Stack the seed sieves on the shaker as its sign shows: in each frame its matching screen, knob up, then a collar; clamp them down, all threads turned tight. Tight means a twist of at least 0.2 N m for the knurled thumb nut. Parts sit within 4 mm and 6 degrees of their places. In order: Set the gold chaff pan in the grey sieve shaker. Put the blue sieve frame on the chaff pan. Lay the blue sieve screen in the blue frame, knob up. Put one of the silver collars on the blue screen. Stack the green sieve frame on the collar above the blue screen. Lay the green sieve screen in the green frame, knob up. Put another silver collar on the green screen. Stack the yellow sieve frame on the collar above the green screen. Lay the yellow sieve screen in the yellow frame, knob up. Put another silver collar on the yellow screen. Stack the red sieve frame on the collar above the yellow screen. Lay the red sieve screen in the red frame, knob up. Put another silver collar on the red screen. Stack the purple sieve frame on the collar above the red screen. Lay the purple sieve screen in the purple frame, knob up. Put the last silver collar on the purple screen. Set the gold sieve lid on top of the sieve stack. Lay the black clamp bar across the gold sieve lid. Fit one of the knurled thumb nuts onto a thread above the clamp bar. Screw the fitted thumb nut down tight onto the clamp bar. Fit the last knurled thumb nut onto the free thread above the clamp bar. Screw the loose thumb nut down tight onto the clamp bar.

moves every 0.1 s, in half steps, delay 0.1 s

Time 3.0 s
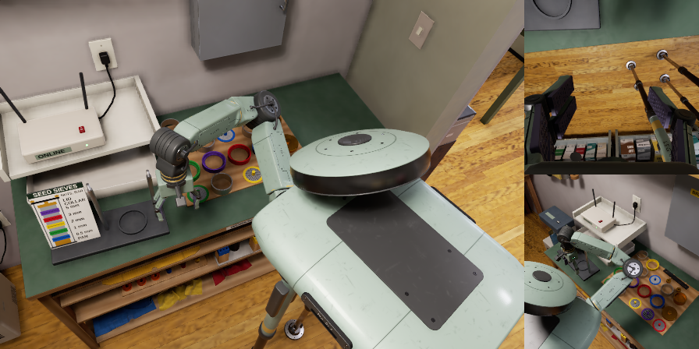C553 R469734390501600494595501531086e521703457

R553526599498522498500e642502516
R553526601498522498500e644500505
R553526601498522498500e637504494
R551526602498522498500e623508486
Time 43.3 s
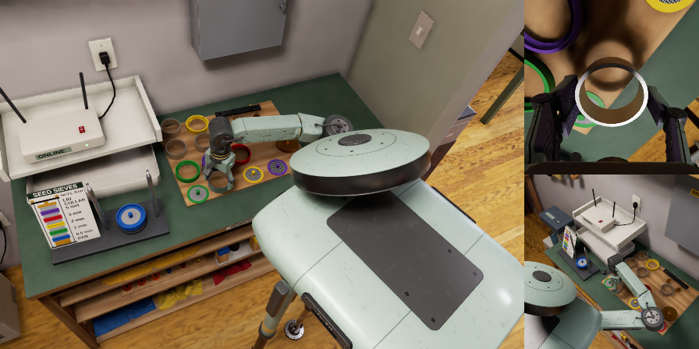C553 R491775441500600501586500449075e577721459

R447482401
R445484401
R443486399
R441486402498502500500
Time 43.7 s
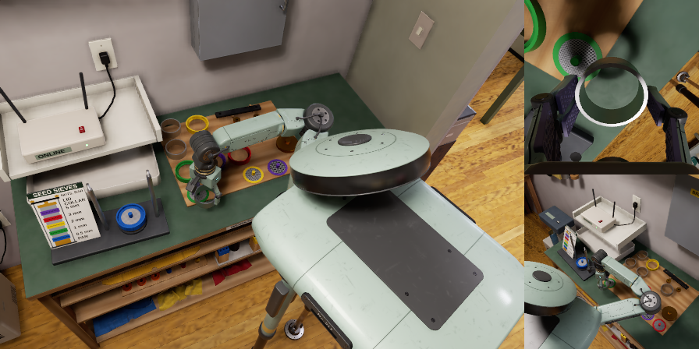C553 R482772423500600501586500449075e563715463

R439486404
R434486409
R426486412e372478478
R414486424500502502500
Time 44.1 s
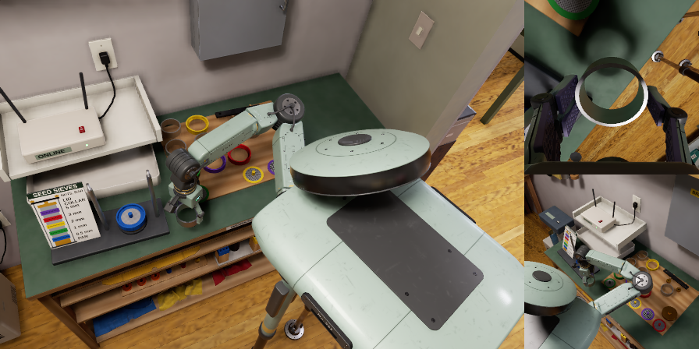C553 R467769401501600500586500449075e531707461

R404484441500504502500
R396484469
R394484495498504502500
R395486528
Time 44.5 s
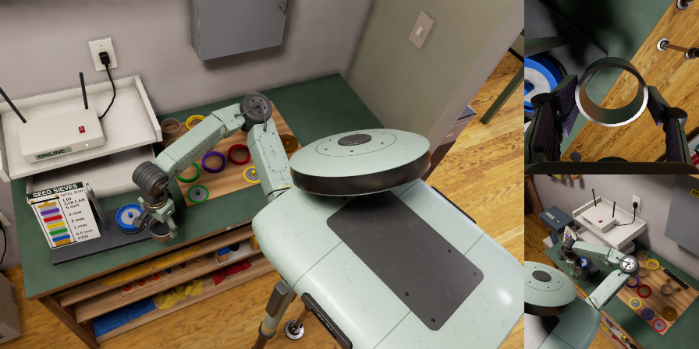C553 R450766391501600500585500447075e514705455

R402488551500504502500
R424494562500504502500
R444498559
R462504546500502502500
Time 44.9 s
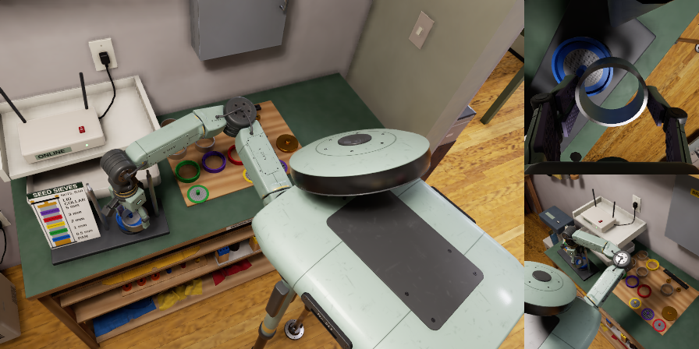C553 R431764398501600500583499445075e504706451

R476508532
R490508516
hold
hold
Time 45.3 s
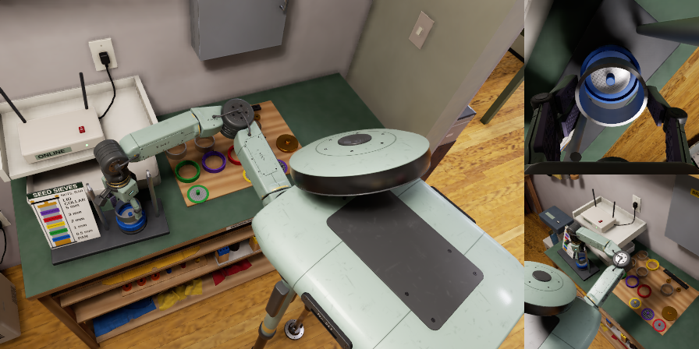C553 R425765405500600500583500444075e503708451

hold
R500512502
R500524502
R502532502
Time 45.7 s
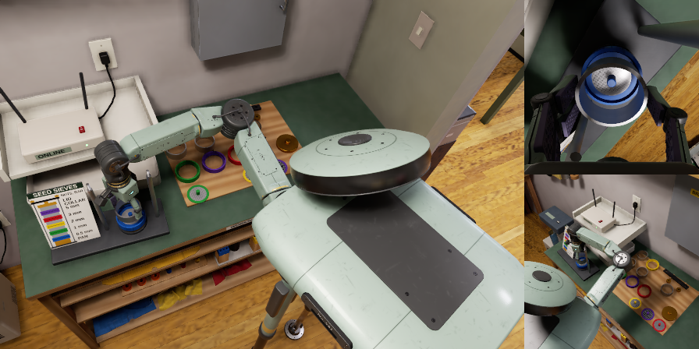C553 R425767405500600500583500444075e503708451

R500530500
R500524500
R500518500
R500508500
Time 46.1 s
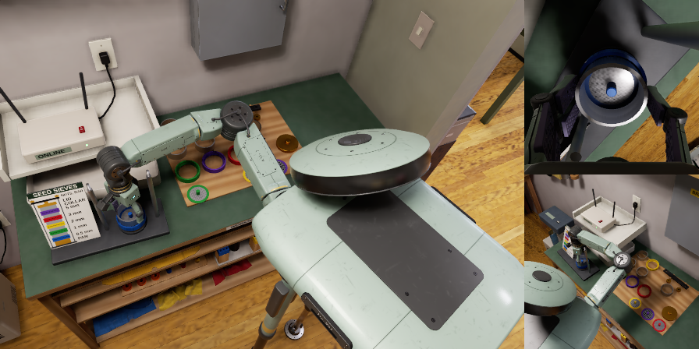C553 R425773405500600500583500444075e503711452

hold
hold
R500500500500500500510
hold
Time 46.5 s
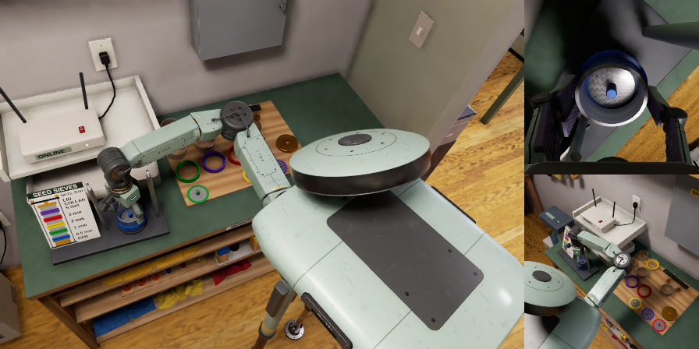C553 R425773405500600500583500444077e503711452

hold
hold
R500492500
R500474500
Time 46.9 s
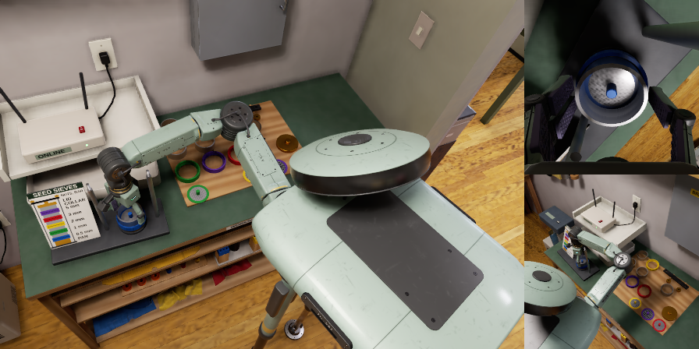C553 R425772405500600500583500444086e503711452

R502458498
R505452495
R515460482500498500514
R533474463
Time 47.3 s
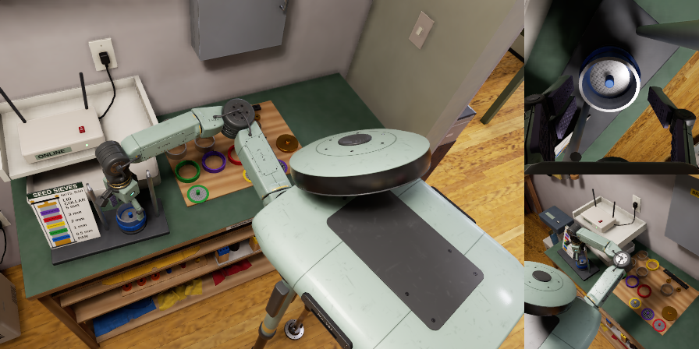C553 R427764404499600500583500444086e504707451

R556490443500496498500
R577500434500494498500
R593508444500492500500
R605512460500492500500
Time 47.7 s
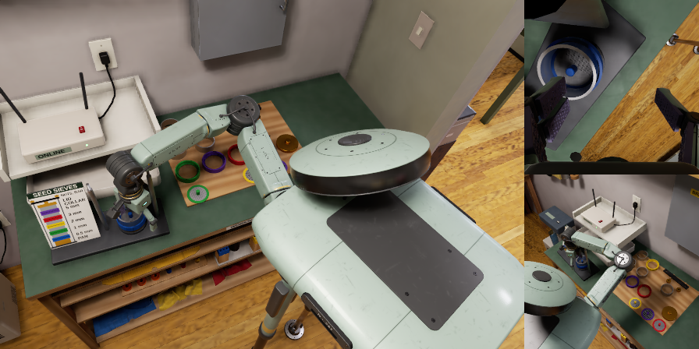C553 R438763393500600500585500447100e507704452

R611516488500494498500
R606516517500494498500
R594518549
R578518577498496498500
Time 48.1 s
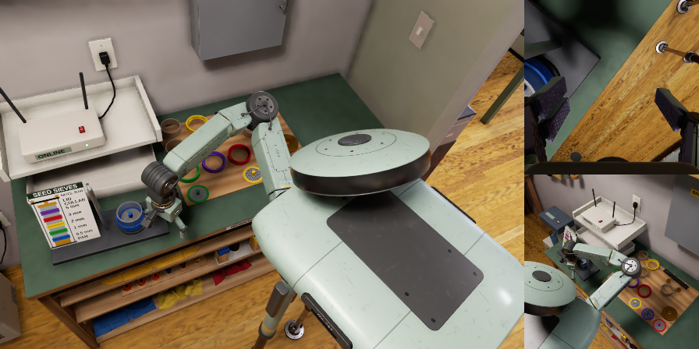C553 R460766392499600501587501451100e520704457

R557518599498496498500
R535518612500496498500
R515518619
R501516619502498498500
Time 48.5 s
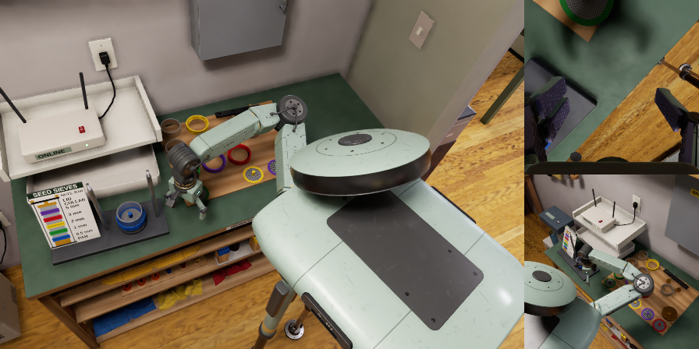C553 R470769413499600500589500454100e543711463

R491516619
R485516619502498500500
R481516616
R477516619502498500500
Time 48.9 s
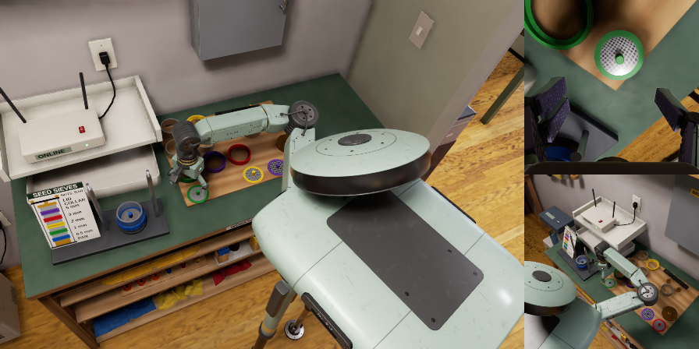C553 R469773436500600500589500455100e554717464

R477518604
R479520592502498500500
R483522565
R490522542e492520503
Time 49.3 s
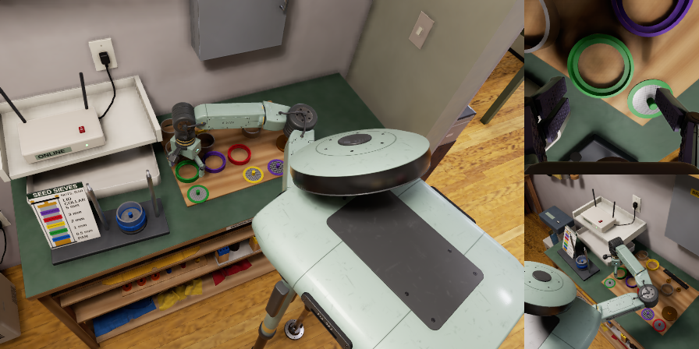C553 R464776457500600500590499456100e554721465

R495518519
R497510507
hold
hold
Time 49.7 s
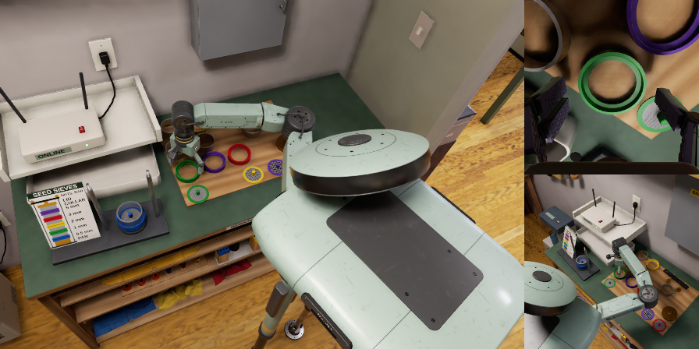C553 R463779461500600500590500456100e553724465

hold
R502510500
R502520500
R500530500
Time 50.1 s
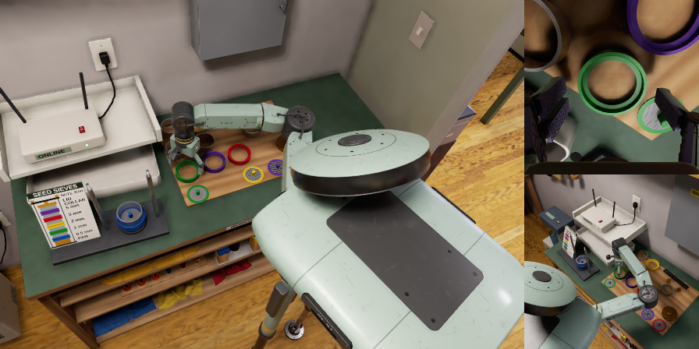C553 R464781460500600500590500456100e553724465

R500532500
R500528500
R500520500
R500510498
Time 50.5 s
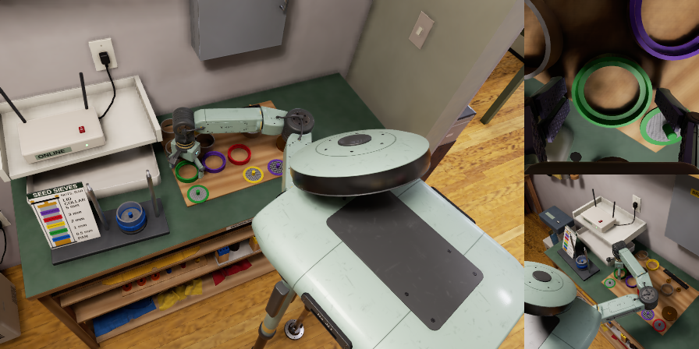C553 R464787460500600500590500456100e554727466

R500504498
hold
R500500502500500500483
hold
hold
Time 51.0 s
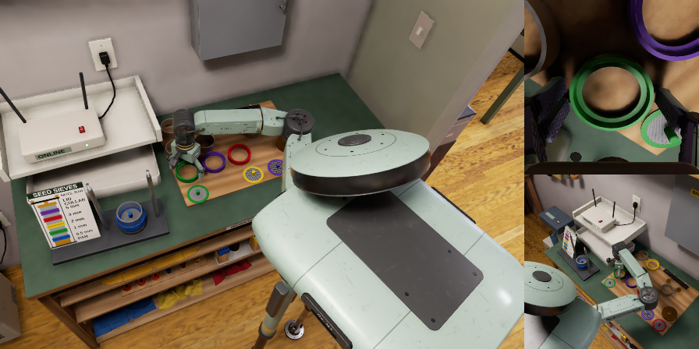C553 R464787460500600500590500456099e554728466

hold
hold
hold
R500500500500500500494
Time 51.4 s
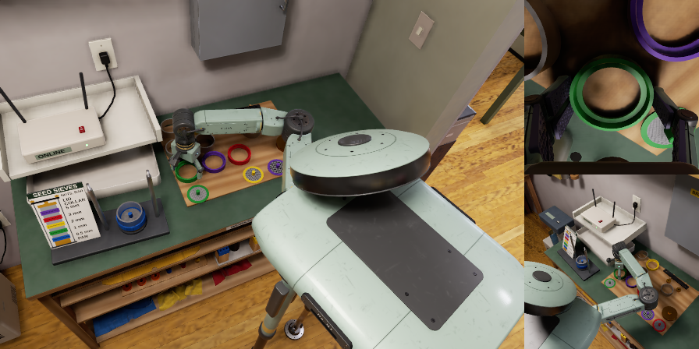C553 R464787460500600500590500456088e554727466

hold
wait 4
R500484500
R500470498
R502458488
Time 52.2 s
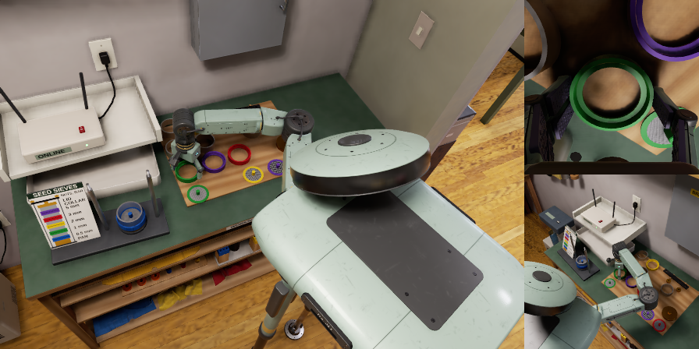C553 R464785460500600500590500456088e554726465

R506460473
R510464446
R515470421
R518476402498502500500
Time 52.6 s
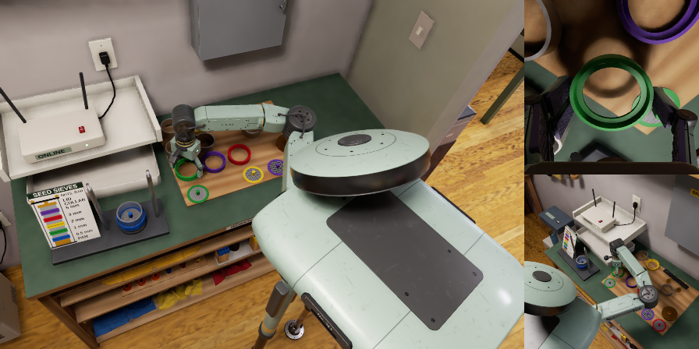C553 R465778453500600501590500456088e554722465

R519478394
R518480390498502500500
R514480389498502500500
R510480389498504498500
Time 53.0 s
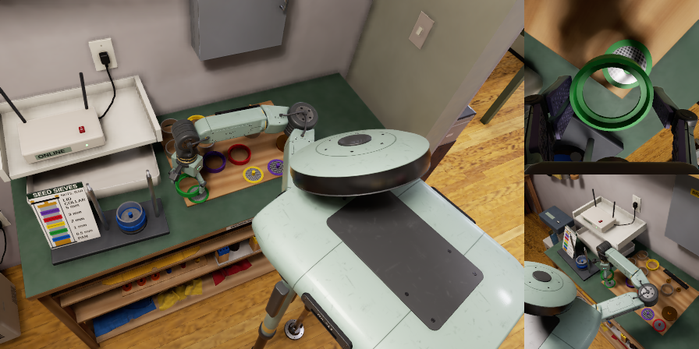C553 R468774434500600501589501455088e553718464

R504482390
R494482388
R480480390498502500500
R463480398498504500500
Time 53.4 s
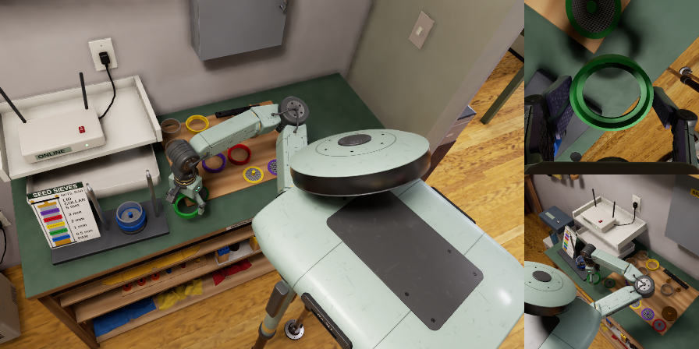C553 R469770412500600501588500453088e543712463

R446480409498504500500
R425480428500506500500
R410482453500506500500
R400484482498506502500
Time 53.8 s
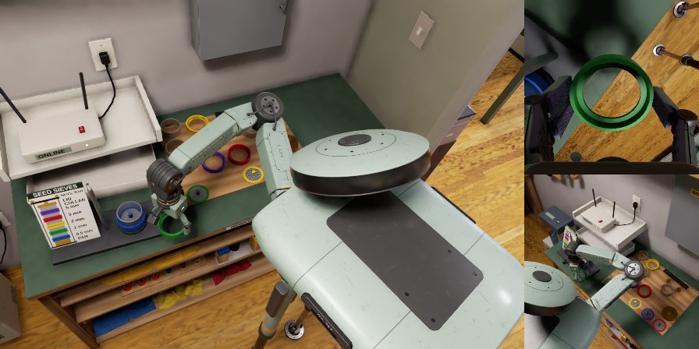C553 R459766393501600501587500450088e521705458

R394486509498506502500
R400490537500506502500
R409494556500506502500
R428500561500506502500
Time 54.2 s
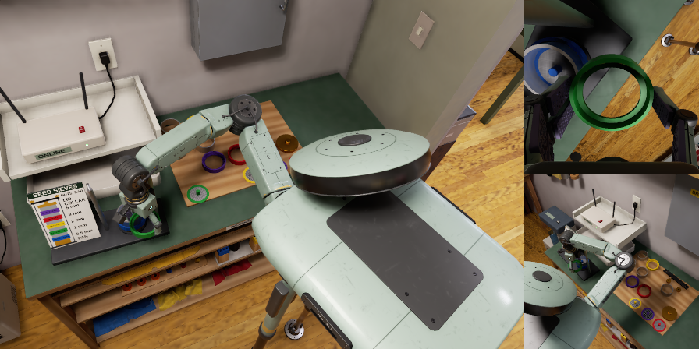C553 R439763393501600500585499447088e507704452

R444504559
R464510544502502502500
R480512527502502502500
R492508515
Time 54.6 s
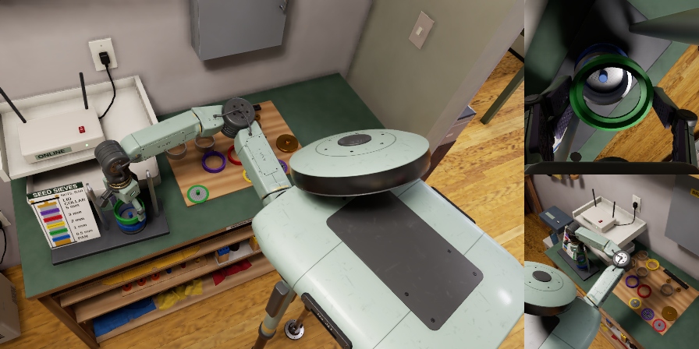C553 R427763404501600500583499444088e503707451

hold
R500500502
hold
R500502500
R500508500
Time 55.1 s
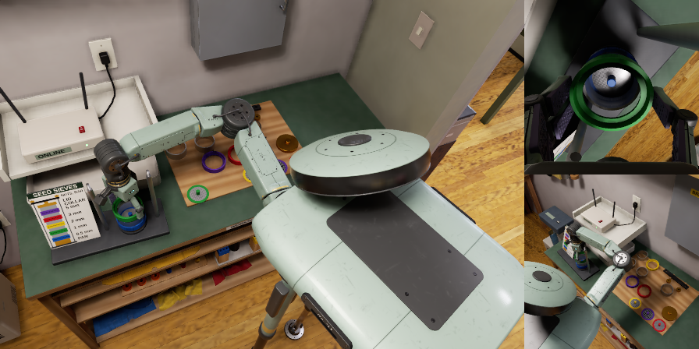C553 R426764406500600500583500444088e503707451

R500516500
R500522500
R500522500
R500516500
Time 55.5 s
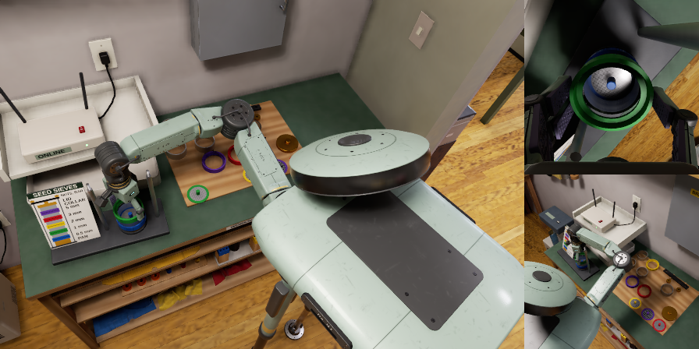C553 R426768406500600500583500444088e503709451

R500512500
hold
hold
R500502500
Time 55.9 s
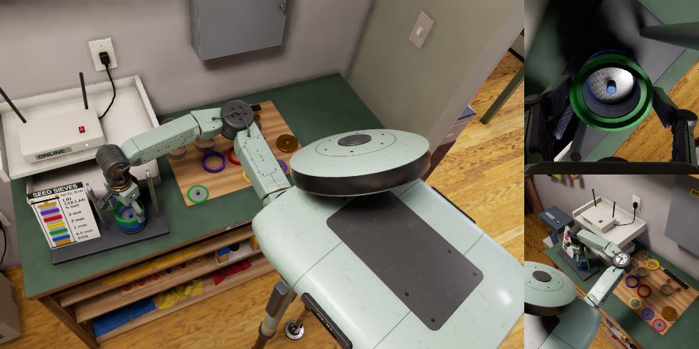C553 R426770406500600500583500444088e503710452

hold
hold
hold
R500502500500500500510
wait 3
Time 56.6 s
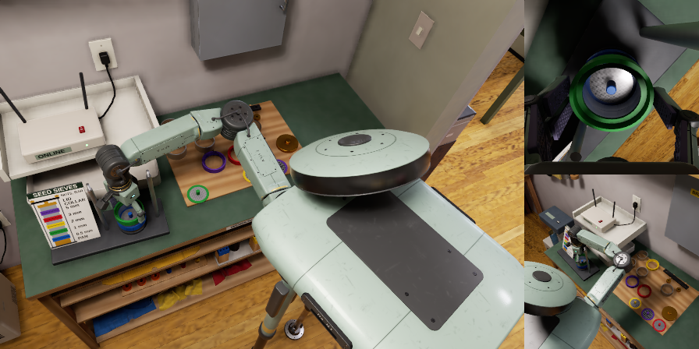C553 R426770406500600500583500444095e503710452

hold
hold
R500490500
R500476500
R502464498
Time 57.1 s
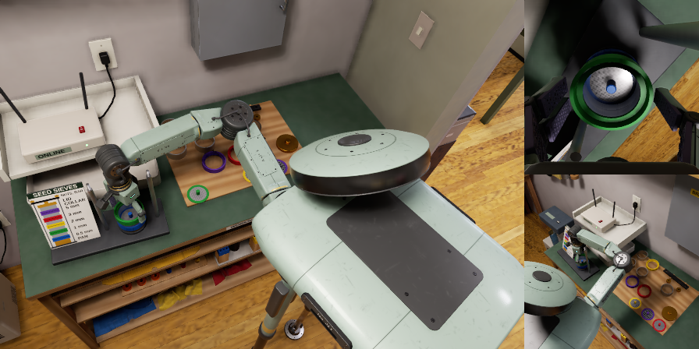C553 R426768405500600500583500444098e503709451

R503458495
R512460484500500500460
R528472468500500500460
R549484450500498500460
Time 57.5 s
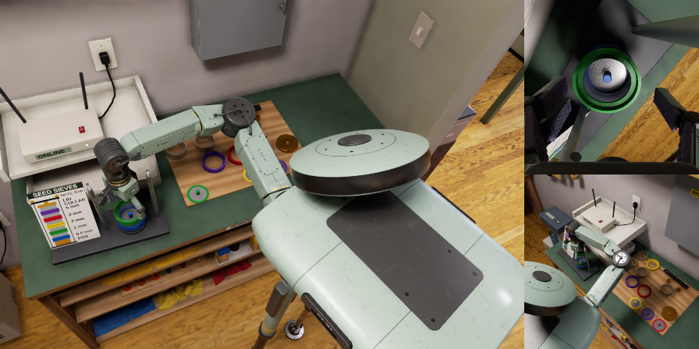C553 R427761403500600500583500444095e504706451

R568494438500498500460
R584502439500498500460e528494512
R594510452498500500460
R599516473498500498460
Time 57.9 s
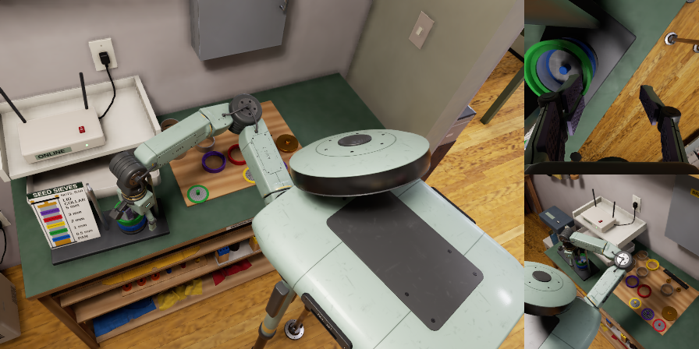C553 R444761391499600501583501445058e510703453

R597518500498500498465
R589520527
R579522555
R562524578500500498500
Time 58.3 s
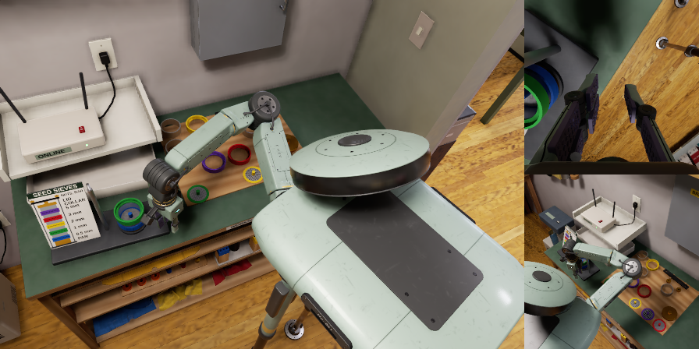C553 R461764393499600500583501445026e521704457

R546522592
R537522602
R530522605500502498500
R524522606
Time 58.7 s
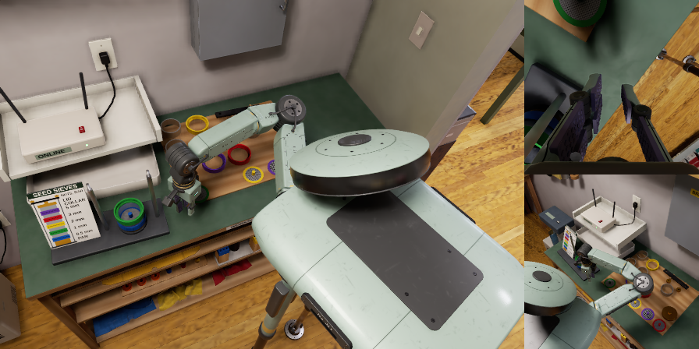C553 R470768412499600500583500445023e542711463

R519522604
R516522593
R511522577
R508522557
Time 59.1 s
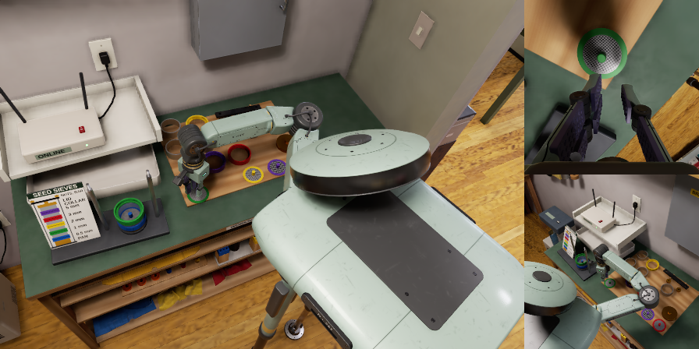C553 R474773432500600499583499444023e557718464

R505522536
R502516516
R499508504
hold
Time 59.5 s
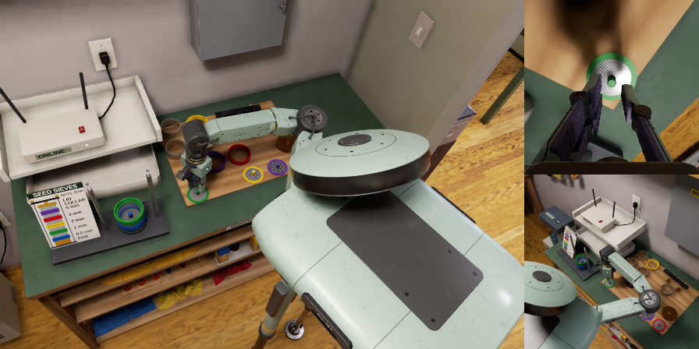C553 R475777438500600499583500444023e562721464

R500500500
hold
R500506500
R500516498
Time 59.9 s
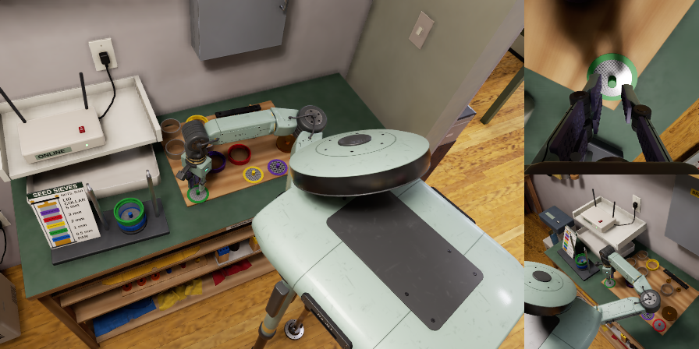C553 R475777438500600500583500444023e562721464

R500524498500502500500
R502530500
R500528500
R500524500
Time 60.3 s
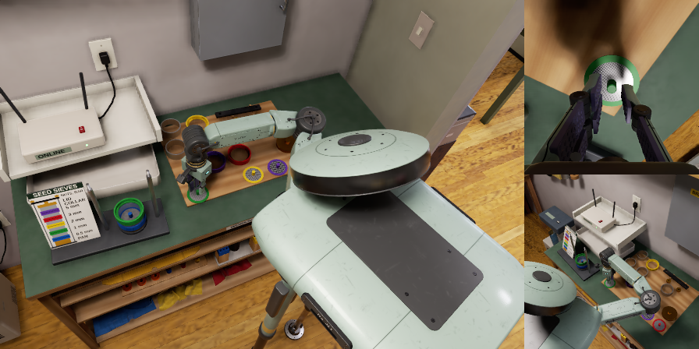C553 R475783438500600500582500443023e562723464

R500514500
hold
R500502500
R500500500500500500484
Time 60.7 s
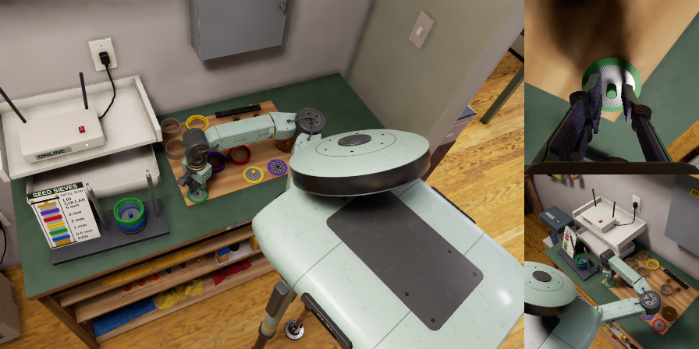C553 R475785438500600500582500443023e562724464

hold
hold
hold
hold
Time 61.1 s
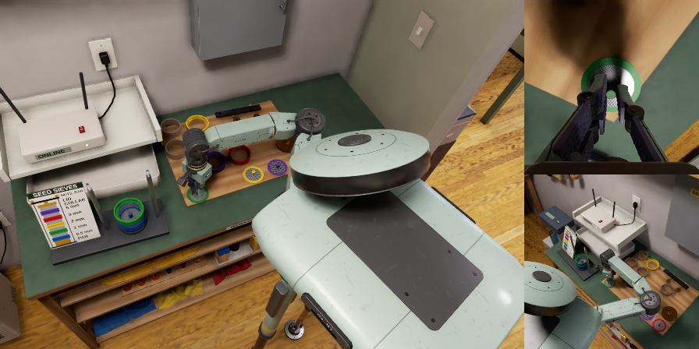C553 R475785438500600500582500443011e562724464

hold
hold
hold
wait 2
R500486500
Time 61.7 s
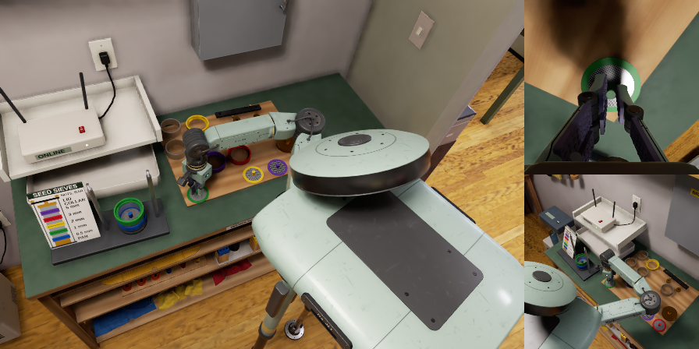C553 R475785438500600500582500443010e562724464

R500470498
R497458490
R490456475
R483458450
